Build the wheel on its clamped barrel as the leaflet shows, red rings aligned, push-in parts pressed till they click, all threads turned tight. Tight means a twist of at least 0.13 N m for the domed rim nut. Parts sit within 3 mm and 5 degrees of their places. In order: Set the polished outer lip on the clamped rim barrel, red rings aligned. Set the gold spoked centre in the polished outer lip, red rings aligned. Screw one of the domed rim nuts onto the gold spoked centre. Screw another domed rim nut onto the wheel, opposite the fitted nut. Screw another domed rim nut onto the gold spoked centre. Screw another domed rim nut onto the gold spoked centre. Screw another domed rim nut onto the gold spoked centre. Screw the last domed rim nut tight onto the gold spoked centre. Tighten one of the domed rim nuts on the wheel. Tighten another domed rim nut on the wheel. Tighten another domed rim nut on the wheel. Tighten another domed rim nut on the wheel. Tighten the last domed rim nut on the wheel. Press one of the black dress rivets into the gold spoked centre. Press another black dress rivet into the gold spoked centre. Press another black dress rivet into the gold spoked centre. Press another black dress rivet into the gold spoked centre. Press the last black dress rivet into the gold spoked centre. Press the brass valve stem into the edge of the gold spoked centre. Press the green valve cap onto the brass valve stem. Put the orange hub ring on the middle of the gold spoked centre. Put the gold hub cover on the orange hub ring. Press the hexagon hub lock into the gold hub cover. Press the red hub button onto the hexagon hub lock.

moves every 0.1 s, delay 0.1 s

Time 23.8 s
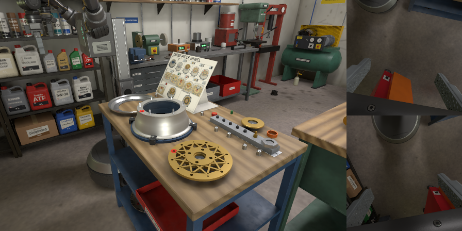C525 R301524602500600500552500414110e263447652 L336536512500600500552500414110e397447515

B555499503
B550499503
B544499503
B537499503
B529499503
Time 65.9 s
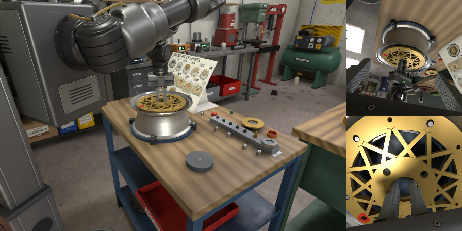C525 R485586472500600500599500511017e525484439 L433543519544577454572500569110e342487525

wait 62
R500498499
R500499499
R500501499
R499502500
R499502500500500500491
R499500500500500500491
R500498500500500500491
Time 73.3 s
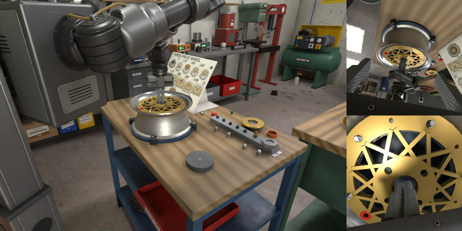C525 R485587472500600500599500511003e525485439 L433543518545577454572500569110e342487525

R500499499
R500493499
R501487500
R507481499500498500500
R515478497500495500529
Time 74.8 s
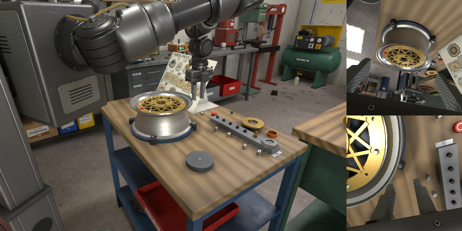C525 R528581464500600500584500554032e545486411 L433543518545577454572500569110e342487525

R535544494500482499500e510534494
R530547495500483500500e508537497
R524545496500486500500e506538499
R518538497500489499500
R511527498501493499500
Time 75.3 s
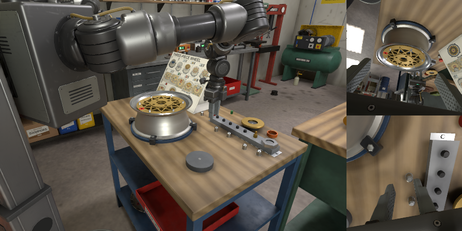C525 R544599461499600500566500575032e549502408 L433543518545577454572500569110e342488525

R506517499501496499500
R502507499
R500502500500500500500
hold
hold
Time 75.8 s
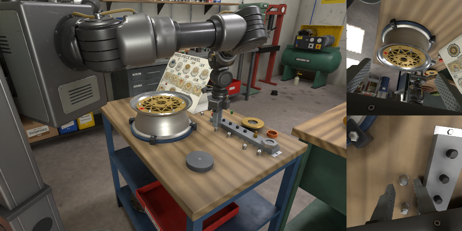C525 R548609460500600500560500580032e550507408 L433543518544577454572500569110e342487525

R499503500
R499506500
R499511500
R500513500
R500513500
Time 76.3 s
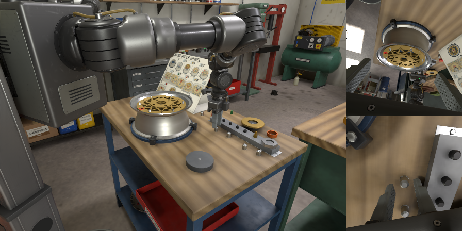C525 R548611460500600500560500580032e550509409 L433543518544577454572500569110e342487525

R500510501
hold
R500502500
hold
R500500499500500500468
hold
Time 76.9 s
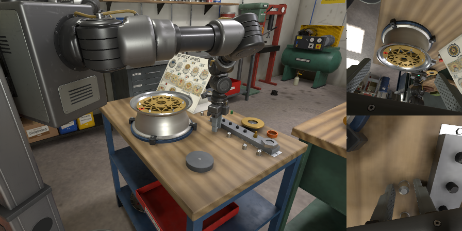C525 R548616461500600500560500580032e549511410 L433543518544577454572500569110e342487525

hold
hold
hold
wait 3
R499494500
R499486500500499500500
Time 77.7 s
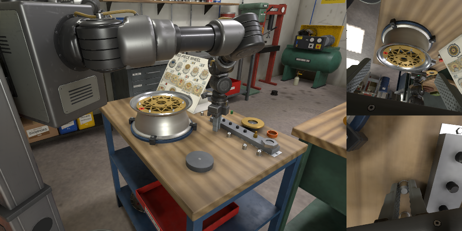C525 R548616460500600500560500580016e549511410 L433543518544577454572500569110e342487525

R496474500500496500500
R492464498500491500500
R483456496500483500500
R477452495499476500500
R471451495499469500500
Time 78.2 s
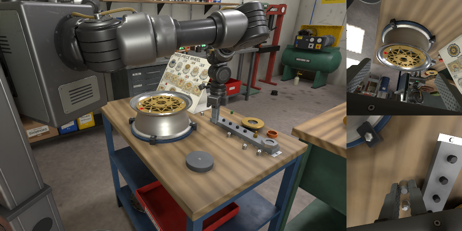C525 R545602460500600501550499587016e550503406 L433543519544577454572500569110e342487525

R467453494499465500500e495465496
R462459493499463500500e494468498
R458466492499463501500e492473502
R452476492499462501500e491479508
R449485491499463501500
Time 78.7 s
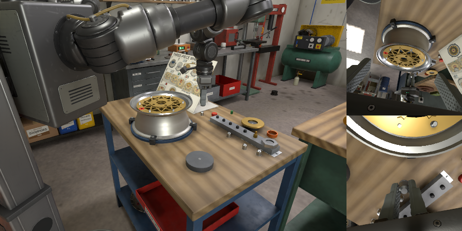C525 R528581457501600500494500600016e548488404 L433543518544577454572500569110e342487525

R447495490500464500500
R448502490500467500500
R455507491499472501500
R467510494499479501500
R481511497500488501500
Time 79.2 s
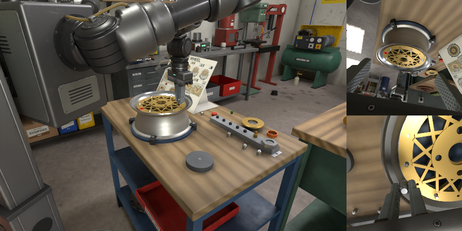C525 R504578452501600500441500580016e543483414 L433543518544577454572500569110e342487525

R492509498500495500500
R498506499
hold
hold
hold
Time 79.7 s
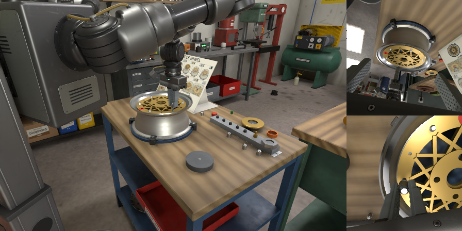C525 R499582451500600500432500573016e541485418 L433543518544577454572500569110e342487525

R499501499
R500502499
R500505499
R500507499
R499508500
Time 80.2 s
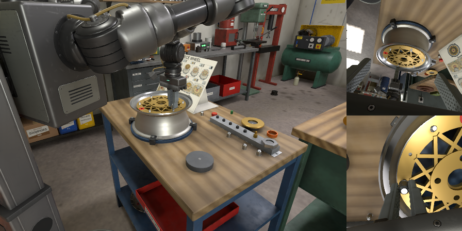C525 R499583451500600500432500573016e541486418 L433543518544577454572500569110e342487525

R500506500500503500500e501502501
R499503500500522501500
R499501500501544501500
R499501500501557500500e500500500
R499501500500560500500
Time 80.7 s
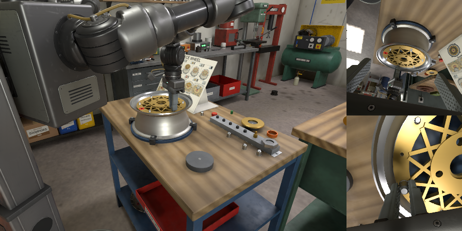C525 R499585451500600500464500593016e541488419 L433543518544577454572500569110e342487525

R499501500500561501500
R499501500500561501500e501501499
R499501500501560500500
R499501500500560500500
R499501500500560500500
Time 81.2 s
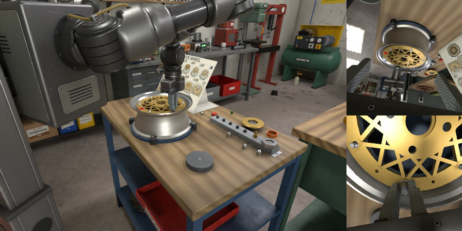C525 R499585451500600500561500579016e541488419 L433543518544577454572500569110e342487525

R499501500500560500500e501501500
R499501500501561500500
R499501500501561500500e500499500
R499501500500561501500
R499501500500561501500
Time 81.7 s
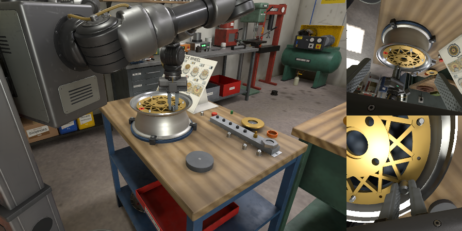C525 R499585451500600500599500489016e542488419 L433543518544577454572500569110e342487525

R499501500500560500500e500502501
R499501500500560500500
R499501500500560500500
R499501500500560500500e501501500
R499501500501561500500
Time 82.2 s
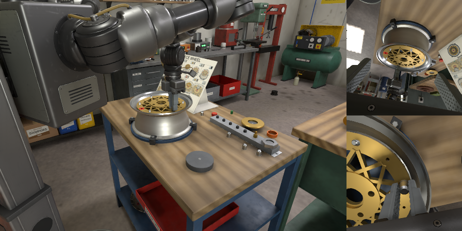C525 R499585451500600500543500410016e542489419 L433543518544577454572500569110e342487525

R499501500501561500500e500499500
R499501500500561501500
R499500500500560501500
R499500500500560501500e499500500
R499500500500560500500
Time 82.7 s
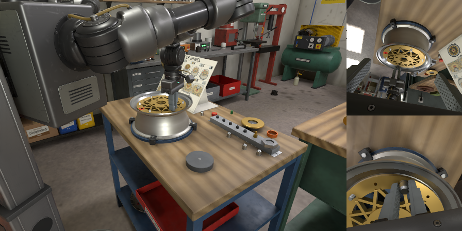C525 R499586451500600500444500417016e542489418 L433543518544577454572500569110e342487525

R499501500500560500500
R499501500501560500500
R499501500501560500500e502502499
R499501500500557501500
R499500500500538501500
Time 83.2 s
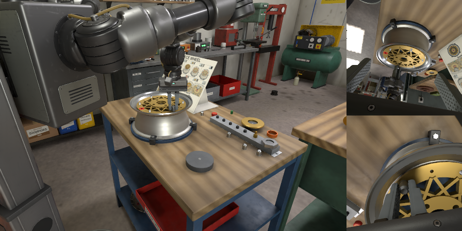C525 R499586451501600500400501504016e542490419 L433543518544577454572500569110e342487525

hold
hold
hold
R499500500500500500510
R499500500500500500508
hold
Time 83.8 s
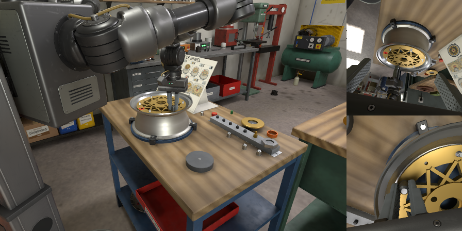C525 R499586451500600500404500527017e542490419 L433543518544577454572500569110e342487525

hold
R500500500500496500500
R500500500500477500500e501498499
R500500500500455500500
R500500499500442500500e500497499
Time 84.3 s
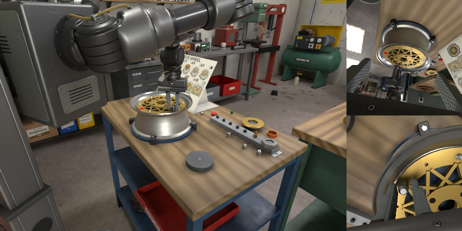C525 R498586451500600500403500523024e542490419 L433543518544577454572500569110e342487525

R500500500500439500500
R500500500500439500500
R500500500500439500500e500499500
R500500500500439500500
R500500500500438500500
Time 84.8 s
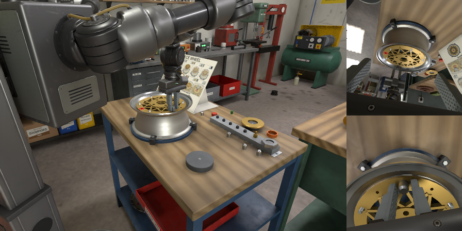C525 R498586451500600500434500425024e542490418 L433543518544577454572500569110e342487525

R500500500500438500500e498499501
R500500500500439500500
R500499500500439500500
R500500499500439500500e500499500
R500500499500438500500
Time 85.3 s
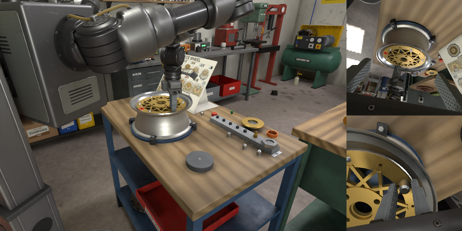C525 R498586451500600500522500402024e542489419 L433543518544577454572500569110e342488525

R500500500501439500500
R500500500500439500500e500499500
R500500500500439500500
R500500500500439500500
R500500500500438500500e500498500
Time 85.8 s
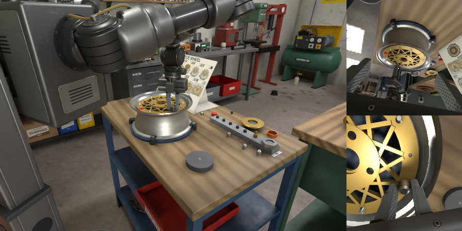C525 R499586451500600500595500470024e542489419 L433543518544577454572500569110e342487525

R500500499500438500500
R500499500500439500500
R499500500500439500500e500499500
R500500500500438500500
R500500500500438500500
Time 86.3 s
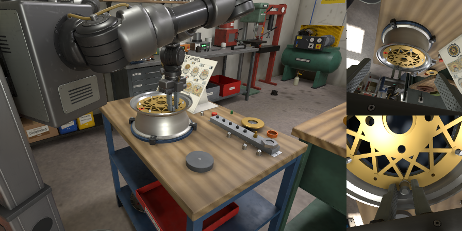C525 R498586451500600500566500575024e542488419 L433543518544577454572500569110e342487525

R500499500500439500500e500498499
R500500500500439500500
R500500500500439500500
R500500500500439500500e500499500
R500500500500443500500
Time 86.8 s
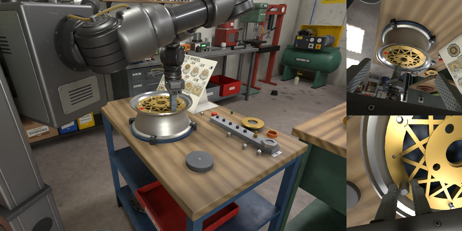C525 R498586451500600500468500595024e541488419 L433543518544577454572500569110e342488525

R500500500500462500500
hold
R500500499500497500500
R500500499500500500476
hold
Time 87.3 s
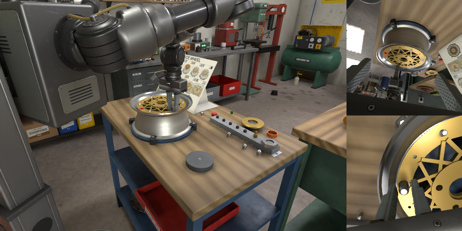C525 R499586451500600500423500564024e542488419 L433543518544577454572500569110e342487525

hold
hold
R500499500500504500500
R500499500500523500500
R500500500500545500500e499498501
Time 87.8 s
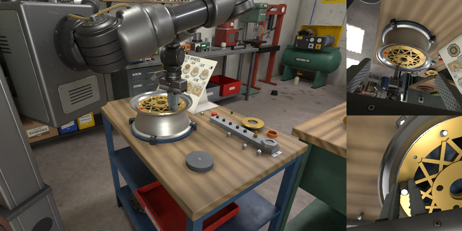C525 R499586451500600500424500565015e542488419 L433543518544577454572500569110e342487525

R500500500500558500500
R500500500500561500500
R500500500500562500500
R500500500500562500500e500499500
R500499500500561500500
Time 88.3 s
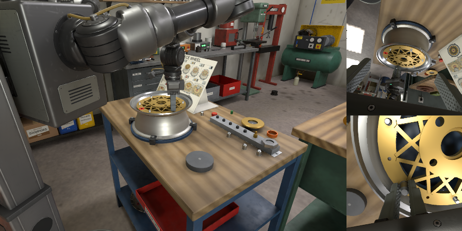C525 R498586451500600500504500600015e542489419 L433543519544577454572500569110e342487525

R500500499500561500500
R500500499500561500500e501500499
R500500499500562500500
R500500499500562500500
R500500499500561500500e500500500
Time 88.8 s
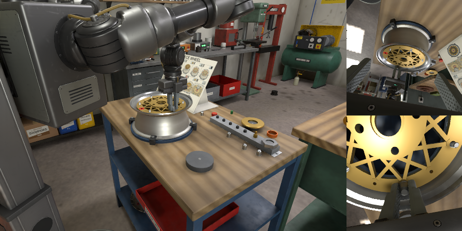C525 R499586451500600500589500546015e541488419 L433543519544577454572500569110e342487525

R499500499500561500500
R499500499500561500500
R499500499500561500500e502501499
R499500499500561500500
R499500499501561500500
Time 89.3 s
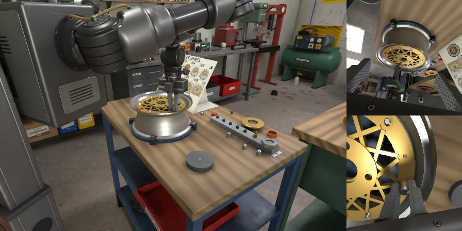C525 R499586451500600500584500446015e542489419 L433543519544577454572500569110e342487525

R499500499501562500500e501501499
R498500499500561501500
R498500499500562501500e499498500
R498500499500561501500
R498500500500561500500
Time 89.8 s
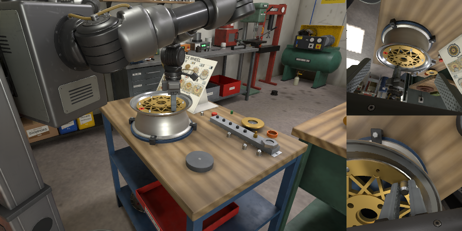C525 R499586451500600500496500400015e542489418 L433543518544577454572500569110e342487525

R498500500500562500500 L499499500
R498500500500562500500e500500501
R498500500501561501500
R499500500501561500500
R499500500500561500500e500500500
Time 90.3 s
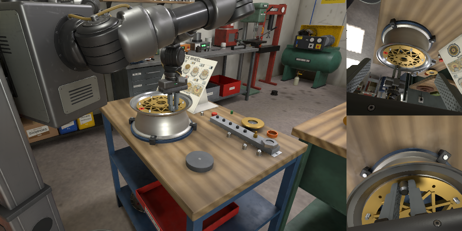C525 R499586451500600500411500454015e542490419 L433543518544577454572500569110e342487525

R499500500500558500500
R499500501500538500500
R499499501500516500500
hold
hold
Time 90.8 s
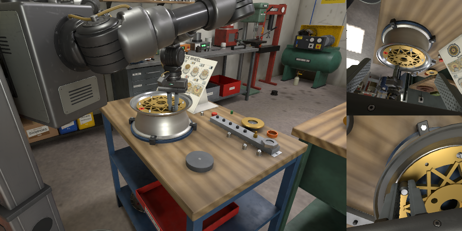C525 R499586451500600500404500526015e542490419 L433543518544577454572500569110e342487525

hold
R500499501500500500510
R500499500501500500509
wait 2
R500500501
hold
R500500500499487500500
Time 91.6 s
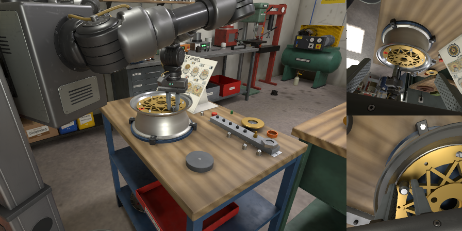C525 R499586451500600501404500527024e542490418 L433543518544577454572500569110e342487525

R500500499499465500500
R499500499500447500500e500498500
R499500499500439500500
R500500500500438500500
R500500500500438500500e499499500
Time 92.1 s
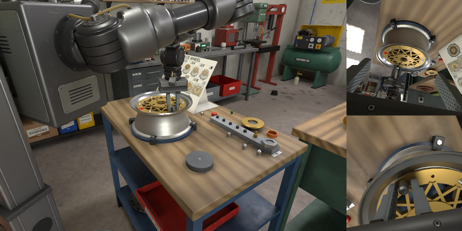C525 R498586451500600500405500468024e542490419 L433543519544577454572500569110e342487525

R500500500500439500500
R500500500500439500500
R500500500500439500500e500498500
R500500500500438500500
R500499500500438499500
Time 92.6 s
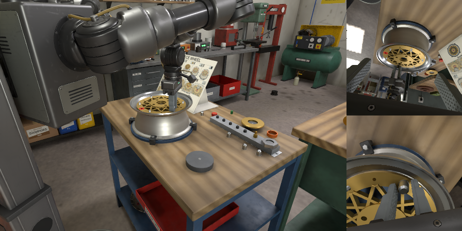C525 R498586451500600500480500402024e542490418 L433543519544577454572500569110e342487525

R500500500500438500500
R500500500500439500500e500498500
R501500500500439500500
R500499499500439500500
R500500499500438500500e500499499
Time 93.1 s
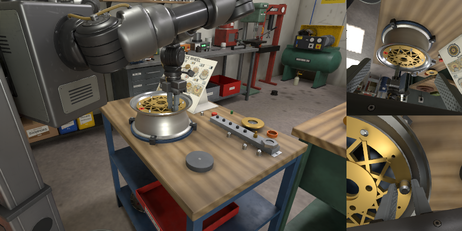C525 R499586451500600500575500434024e542489419 L433543518544577454572500569110e342487525

R500500500500439500500
R500500500500439500500
R499500500500438500500e499498501
R500500499500439500500
R500500500500439500500
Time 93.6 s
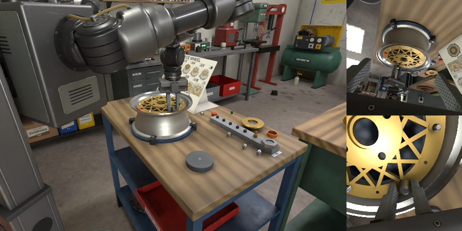C525 R498586451500600500598500522024e542489419 L433543519545577454572500569110e342487525

R500500500500439500500e500499500
R500500500500439500500
R500499500500439500500
R500500500500438500500e499499500
R500500500500439500500
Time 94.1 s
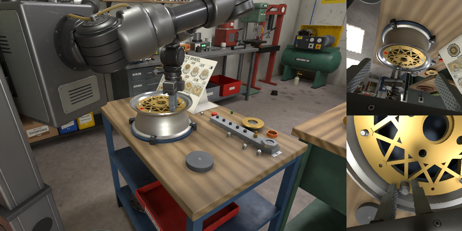C525 R499586451500600500520500598024e542488419 L433543518544577454572500569110e342487525

R500500500500438500500
R500500500500439500500e500499500
R500500500500451500500
R500500500500473500500
hold
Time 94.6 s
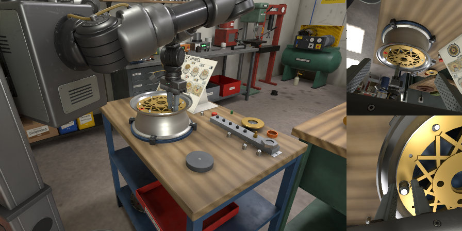C525 R499586451500600500428500569024e541488419 L433543518544577454572500569110e342487525

hold
R500499500500501500476
hold
hold
hold
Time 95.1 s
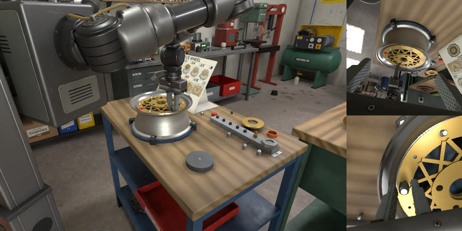C525 R499586451500600500423500564024e541488419 L433543518544577454572500569110e342487525

hold
hold
R500500500500512500500
R500500500500534500500
R500500500500553500500
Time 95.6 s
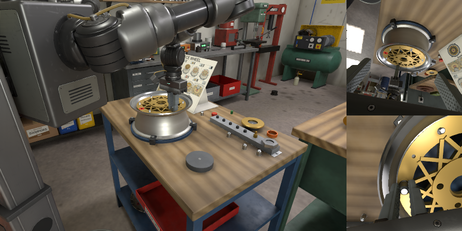C525 R499586451500600500430500572016e542488419 L433543518544577454572500569110e342487525

R500500500500561500500e499500501
R500500500500561500500
R500500500500561500500
R500500500500561500500e500500500
R500500500500561500500
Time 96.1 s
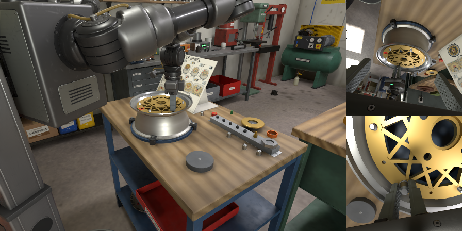C525 R499586451500600500515500599016e542489419 L433543519545577454572500569110e342487525

R500500499500562500500
R500500499500562500500e502501499
R500500499500562500500
R499500499500561500500e501500500
R499500499500561500500
